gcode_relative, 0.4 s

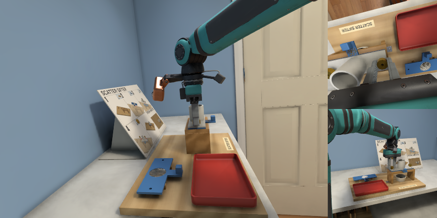R 654 59 131, 0 0 -100, -81 59 0, 25. Camera 162 400 279, 90 -41 -16, -43 -90 -10

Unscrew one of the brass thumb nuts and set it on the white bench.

G91 G1 X-0.2 Y0.2 Z0.1 A0.0 B0.0 C46.6 S14.8
